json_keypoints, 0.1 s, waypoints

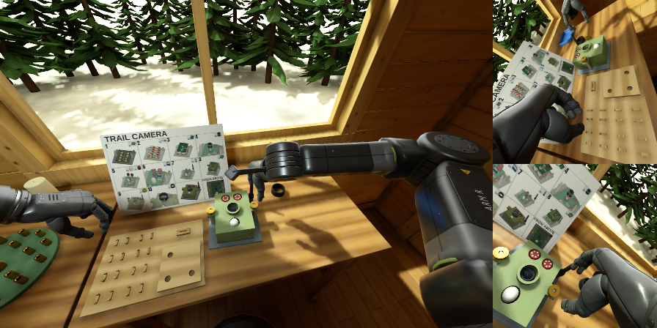R 439 -130 152, 1 0 -100, 100 2 1, 57, tips 14 11 125, 24 83 126, 6 83 126, -10 40 63, -21 40 56. L 379 290 172, 0 0 -100, -51 86 0, 13, tips 15 -33 125, 24 -61 126, 7 -61 126, -10 -41 66, -22 -39 59. Base. Camera 96 -17 564, 74 -17 -65, -22 -98 1
{"right": {"points": [437.8, -131.0, 272.4, 400.3, -131.0, 152.2, 477.0, -129.8, 152.7], "thumb": [14.2, 10.9, 124.7], "index": [23.7, 82.6, 125.9], "middle": [6.2, 82.6, 126.1], "ring": [-9.9, 40.4, 62.7], "little": [-21.5, 39.6, 56.3]}, "left": {"points": [378.7, 289.5, 292.1, 370.4, 304.2, 172.2, 387.0, 275.8, 172.0], "thumb": [15.0, -32.9, 124.7], "index": [24.2, -60.8, 125.7], "middle": [6.6, -60.7, 125.7], "ring": [-10.0, -40.5, 66.2], "little": [-21.7, -39.4, 59.2]}, "base": [0.0, 0.0, 0.000]}

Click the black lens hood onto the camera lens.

{"right": {"points": [464.1, -164.3, 285.0, 420.6, -163.5, 164.7, 509.2, -164.1, 165.3], "thumb": [14.4, 5.2, 124.6], "index": [23.5, 88.4, 125.7], "middle": [6.1, 88.8, 126.0], "ring": [-9.9, 40.4, 64.7], "little": [-21.5, 39.6, 58.3]}, "left": {"points": [379.4, 289.8, 291.7, 371.2, 304.0, 171.7, 387.2, 276.0, 171.7], "thumb": [15.1, -33.0, 124.7], "ring": [-10.1, -40.6, 65.6], "little": [-21.5, -39.4, 59.2]}, "base": [-0.4, 0.3, 0.000]}
